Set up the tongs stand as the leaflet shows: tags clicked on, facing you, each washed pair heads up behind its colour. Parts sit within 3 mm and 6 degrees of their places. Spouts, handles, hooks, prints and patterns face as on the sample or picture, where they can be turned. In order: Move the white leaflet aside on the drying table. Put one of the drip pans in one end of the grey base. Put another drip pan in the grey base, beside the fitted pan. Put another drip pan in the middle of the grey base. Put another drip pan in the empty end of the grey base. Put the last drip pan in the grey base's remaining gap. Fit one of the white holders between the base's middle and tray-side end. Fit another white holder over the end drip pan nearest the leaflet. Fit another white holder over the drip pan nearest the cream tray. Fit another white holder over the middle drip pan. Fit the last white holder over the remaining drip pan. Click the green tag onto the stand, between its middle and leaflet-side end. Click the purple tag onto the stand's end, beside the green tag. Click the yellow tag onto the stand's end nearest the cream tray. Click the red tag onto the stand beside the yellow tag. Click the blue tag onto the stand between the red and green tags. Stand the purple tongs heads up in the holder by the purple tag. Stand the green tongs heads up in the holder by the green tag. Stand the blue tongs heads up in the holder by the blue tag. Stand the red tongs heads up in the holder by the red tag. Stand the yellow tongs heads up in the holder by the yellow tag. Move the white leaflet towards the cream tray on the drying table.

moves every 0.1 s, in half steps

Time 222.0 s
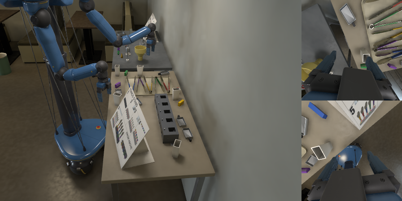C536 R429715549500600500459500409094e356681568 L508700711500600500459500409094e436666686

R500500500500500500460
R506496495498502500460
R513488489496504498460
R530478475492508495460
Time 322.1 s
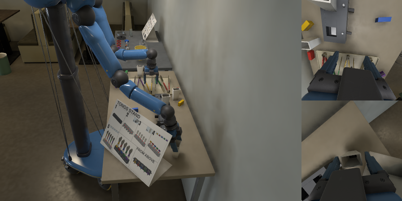C536 R546730456532594488465500406079e462650502 L508710593500600500400500496079e435662625

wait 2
R500498500500500500460
R500498500500500500460
R498500502500500500460
hold
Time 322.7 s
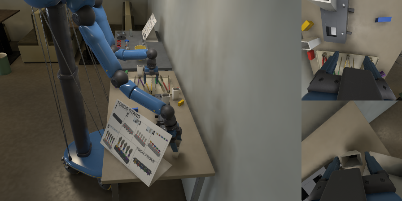C536 R546730456532594488465500406072e462650502 L508710593500600500400500496079e435662625

R500500500
R500498500500500500460
R500498500500500500490
R500500500500500500490
R500494500500500500490
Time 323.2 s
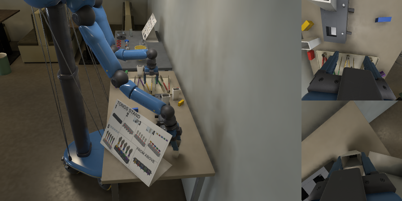C536 R546730456532594488465500406057e462650502 L508710593500600500400500496079e435662625

R498482500
R498470504500506500500
R499460510502514500500
R498456516502524502500
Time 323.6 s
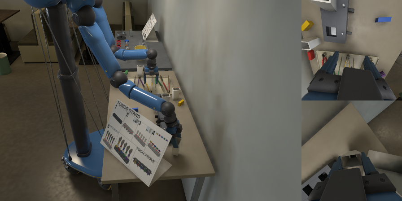C536 R546724457531594487460500408057e460652504 L508710593500600500400500496079e435662625

R498456520504532504500
R497458524504536502500
R497460526502536502500
R495464530500536502500
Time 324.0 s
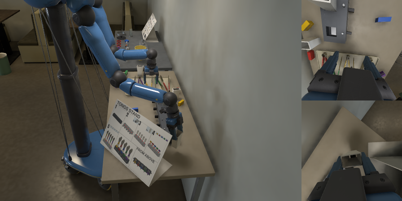C536 R545715462525595481438501422057e459654509 L508710593500600500400500496079e435662625

R495466530500536502500
R494468534500538502500
R496472536498538502500
R496476538498536500500
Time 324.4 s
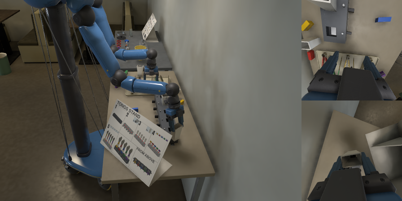C536 R544708470517595474418499443057e459655513 L508710593500600500400500496079e435662625

R494480540498536500500
R491486545496536500500
R493490549496536500500
R492494551498536498500
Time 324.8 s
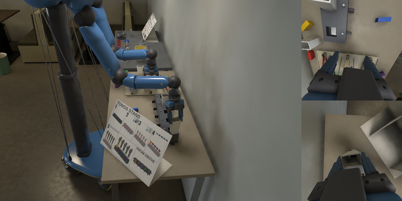C536 R543705480510594468405499468057e460655518 L508710593500600500400500496079e435662625

R492500551498534498500
R493512546498528500500
R496520536500518500500
R498520520502510498500
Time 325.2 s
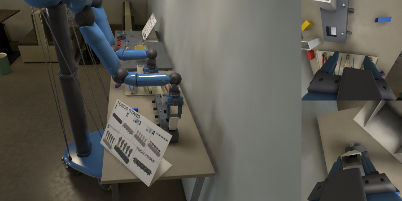C536 R541707490503594465401499488057e461655522 L508710593500600500400500496079e435662625

R499516508
R500508502
R498502500
hold
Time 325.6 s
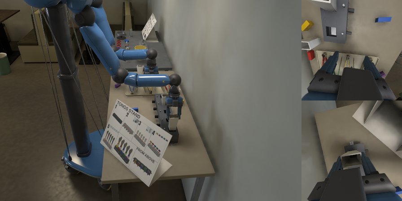C536 R541709491503594466401500490057e460656523 L508710593500600500400500496079e435662625

hold
hold
R500504498498500500500
R500508498
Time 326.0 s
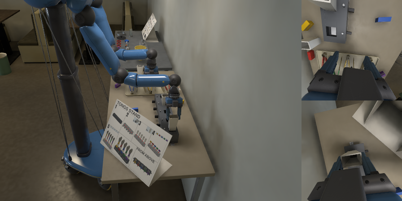C536 R541710490503594465401500490057e460656523 L508710593500600500400500496079e435662625

R500508500
R500508500
R500510500
R500514500
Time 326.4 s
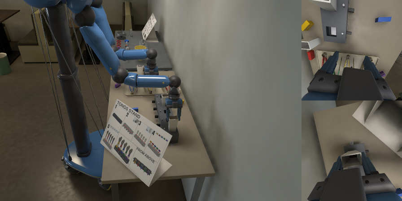C536 R541712491503594466401500490057e460656523 L508710593500600499400500496079e435662625

R498518500
R498520500
R498520500
R498518500
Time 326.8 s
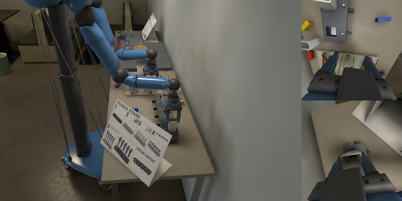C536 R541717491504594466401500490057e460656523 L508710593500600500400500496079e435662625

R500512500
R500508500
R498506500
hold
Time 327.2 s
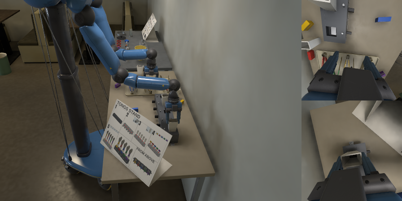C536 R541718491504594465401500490057e461655523 L508710593500600499400500496079e435662625

hold
R498506498500500502522 L500500498502500500478
hold
hold
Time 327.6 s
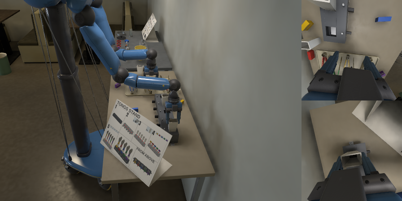C536 R541718491503594466401500490057e461655523 L508710593500600500400500496079e435662624

hold
hold
hold
R500498500 L500500502
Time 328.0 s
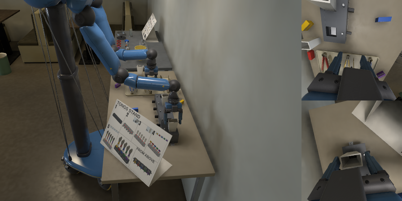C536 R541719490503594465401499490079e461655523 L508710593500600500400500496057e435662624

R500490502 L497500514500496500500
R500478502 L491498527500490500500
R500460498500500498500 L484498551500480500500
R503444492502500498500 L480498574500472502500
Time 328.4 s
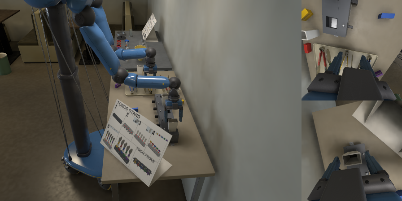C536 R541712490504594466401500490079e460656523 L506709601500600500401500485057e432663627

R509430477509498495500 L476498590500466502500
R514420461513498491500 L476498596500464500500
R517420454515500492500 L475500600502464500500
R518422450515500492500 L477500600502462500500
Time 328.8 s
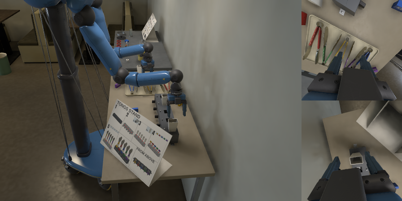C536 R545695482510596475401507489079e462654518 L500709623499600500409499459057e424665634

R518420448515500492500 L479502600502462500500
R518420446513500493500 L479504602502464500500
R518420446511500495500 L479506604502462498500
R518422448509500495500 L481508605502462498500
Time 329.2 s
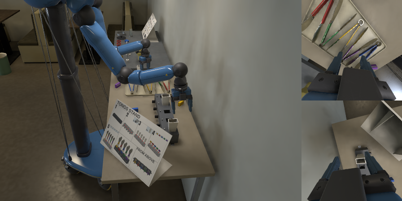C536 R549677469515598484401513490079e469648509 L495710646500600500425500434057e418666637

R518426450507498495500 L481508603502464500500
R515430451506498497500 L479510600502464500500
R512442459504500496500 L481512601502462500500
R509454469502500498500 L481514601500462500500
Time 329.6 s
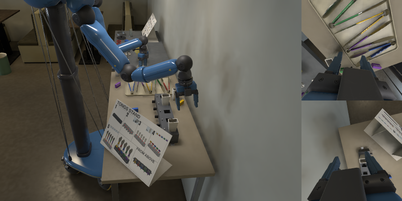C536 R552663460518598489402517490079e476639500 L491713668500600500447500415057e417666640

R506470479502500498500 L481516601500462500500
R505480487 L481518599502462500500
L482518593502466500500
L483520581502470500500
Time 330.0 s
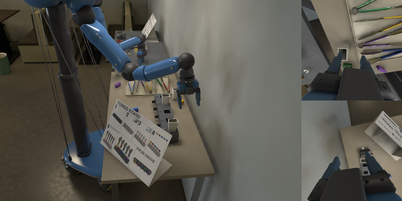C536 R553660457519598489402517490079e478636497 L487717689500600500472500404057e420666644

L489522561502476500500
L492522539502484500500
L496518520502492500500
L500512504
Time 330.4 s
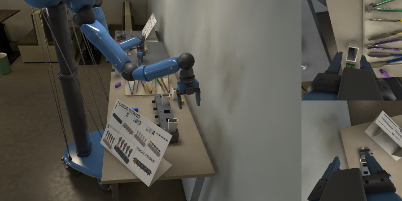C536 R553660457518598489402517490079e478636497 L485721696500600500482500402057e422665647

L500506500
hold
hold
hold
L498506500498500500500
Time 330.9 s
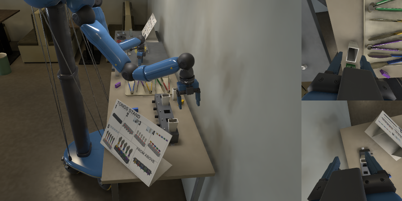C536 R553660457518598489402517490079e478636497 L485722696500600501482501402057e422665647

L498514498
L498524498
L498534498
L498532498
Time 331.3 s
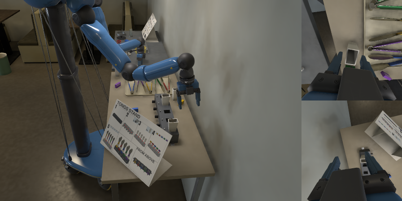C536 R553660457518598489402517490079e478636497 L485727696500600500482500402057e422665647

L498526500
L500518500
L500510500
hold
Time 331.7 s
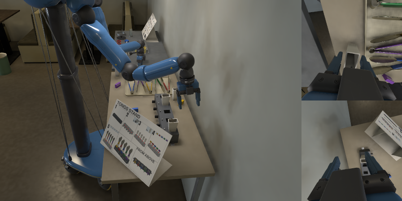C536 R553660457518598489402517490079e478636497 L485732695500600500482500402057e422665647

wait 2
L498500500500500500460
L500500500500500500460
L500500500500500500460
L500500500500500500460
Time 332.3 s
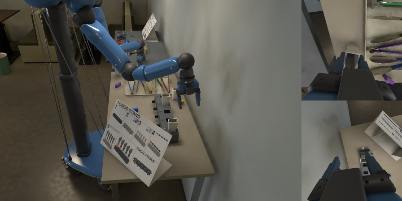C536 R553660457518598489402517490079e478636497 L485732695500600500482500402036e422665647

L500500500498500500464
hold
L500494500
L498482500
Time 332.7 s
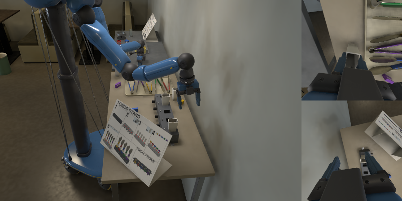C536 R553660457518598489402517490079e478636497 L485731695500600499482499402035e422665647

L501466494
L506446481502500498500
L514434459502498498500
L523432436500494498500
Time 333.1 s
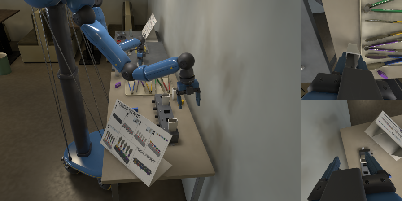C536 R553660457518598489402517490079e478636497 L486720691501600500482501402035e420665645

L529440419500494498500
L534452409500494498500
L538462406500494498500
L541472404498496498500
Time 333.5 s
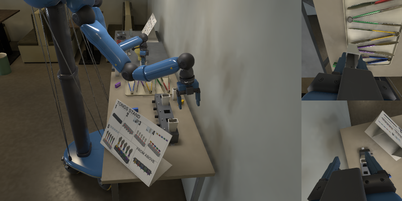C536 R553660457518598489402517490079e478636497 L494709671502600502487502401035e419666641

L541478402498496498500
L541482400498494498500
L543486400498494498500
L543490400498494498500
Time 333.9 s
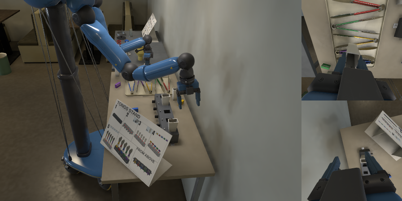C536 R553660457518598489402517490079e478636497 L503705650503600501491502400035e424665639

L543492398498494500500
L545496398498494500500
L545498398498494500500
L543500398498494500500
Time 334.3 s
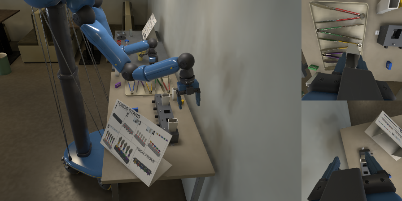C536 R553660457518598489402517490079e478636497 L512704627503600501496501400035e433663634

L543502398498492500500
L543504400498492500500
L545504400498492502500
L545504400498492502500
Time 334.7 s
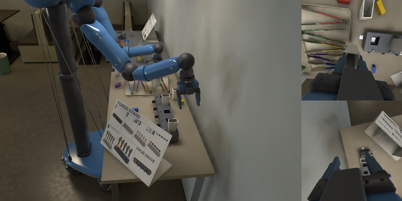C536 R553660457519598489402517490079e478636497 L522705605502600501502501400035e444658626

L543506402498492502500
L538508410498492502500
L532510425498492502500
L522514448498494502500
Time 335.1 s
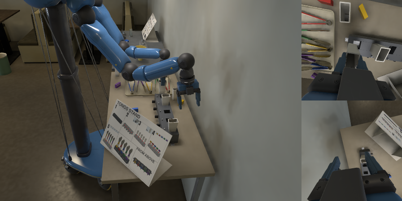C536 R553660457518598489402517490079e478636497 L530707585500600500508500400035e456650616

L511514471
L505512489
L502508498
hold
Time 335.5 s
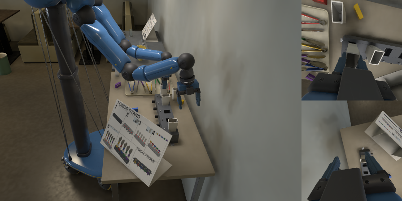C536 R553660457518598489402517490079e478636497 L532710581500600499509499400035e459647614

hold
hold
L502506502502498500500
L504514504
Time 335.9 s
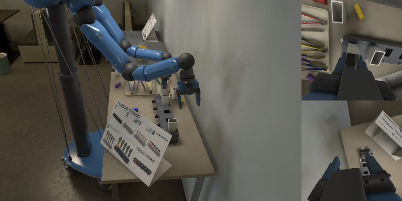C536 R553660457518598489402517490079e478636497 L532710581500600500510500400035e459647614

L502512502500498500500
L500510502
L500512500
L500514500
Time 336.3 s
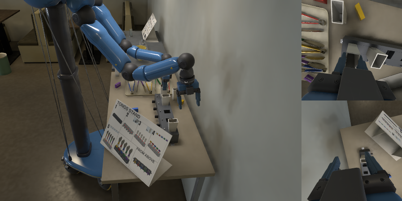C536 R553660457518598489402517490079e478636497 L533713581500600500510500401035e460647614

L498516500
L498518500
L498518500
L498516502
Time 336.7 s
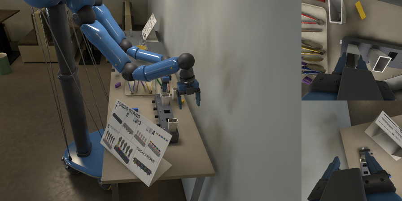C536 R553660457518598489402517490079e478636497 L532718581500600500510500401035e460646613

L498514502
R498498500 L498510500
hold
hold
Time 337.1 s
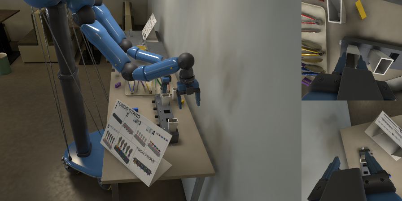C536 R553660457519598489402518490079e478636497 L532719581500600500510500401035e461646613

hold
L498506502500500502522
hold
hold
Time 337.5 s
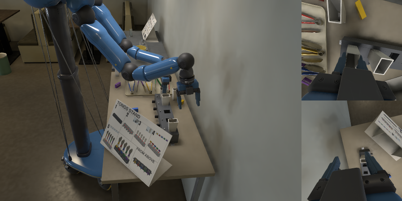C536 R553660457519598489402517490079e478636497 L532719581500600500510500401035e461646613

hold
L500504500500500500500
hold
L500496500
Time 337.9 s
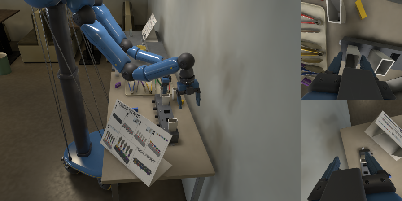C536 R553660457518598489402517490079e478636497 L532720581499600500510500401057e461646613

L498488500
L498478502
L493460507498498500500
L486448519498494500500
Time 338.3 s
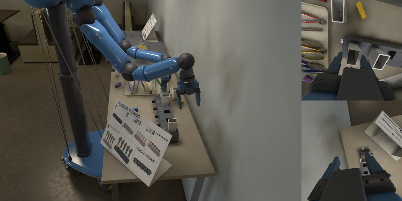C536 R553660457518598489402517490079e478636497 L531713582500600499512499401057e459647614

L471460547498484500500
L456478576498474500500
L448494591498472500500
L447502595500474500500
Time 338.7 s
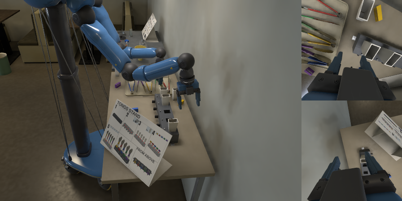C536 R553660457518598489402517490079e478636497 L522709599501600497529497404057e447656623

L449508595502476500500
L452510593502478500500
L454512592502480500500
L454512592502482502500
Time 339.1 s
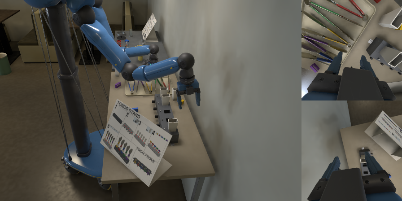C536 R553660457518598489402517490079e478636497 L511711619501600498544498410057e434663632

L454512592502484502500
L457510586502486500500
L464508573504490500500
L472508557504494502500
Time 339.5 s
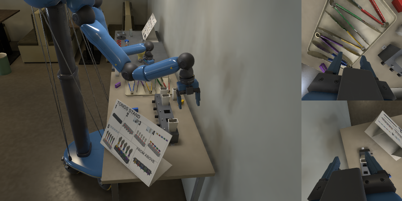C536 R553660457519598489402517490079e478636497 L503713637501600500553499415057e424665636

L482504536502496502500
L490502521
L497502510
hold
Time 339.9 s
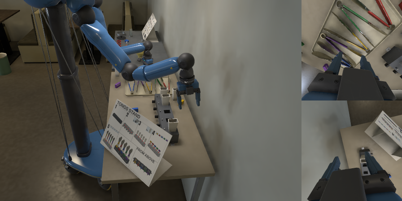C536 R553660457518598489402517490079e478636497 L501714641500600500554500416057e421666637

L500498500
hold
hold
B499496500
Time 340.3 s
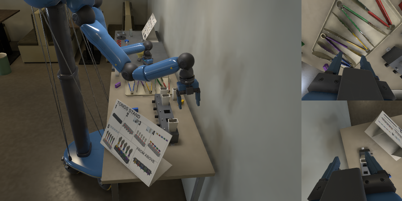C536 R553660457518598489402517490079e478636497 L501714641500600500554500416057e422666637

L500500500 B498489500
B497481501
B496473501
B495466501
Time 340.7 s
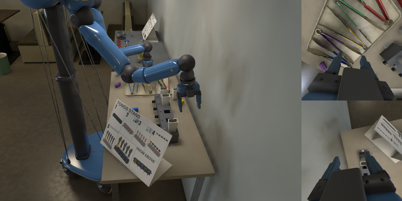C536 R552659449519598489402517490079e477636490 L500714633500600500554500416057e421666630

B494461500
B493457501
B493454501
B492452502
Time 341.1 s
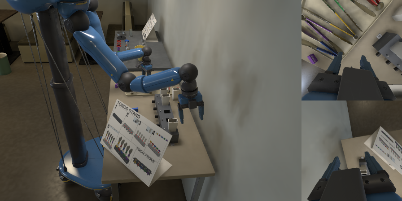C536 R551660428519598489402517490079e476636471 L498714612500600500554500416057e420666611

B492451501
B492452501
B493453501
B493456501
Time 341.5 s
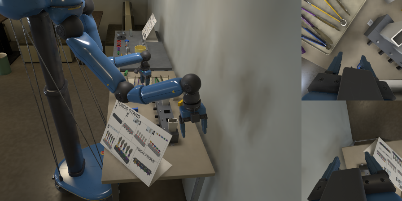C536 R550660407519598490402518489079e475636449 L497714591500600500554500416057e418666589

B494460501
B495465501
B495471501
B496479501
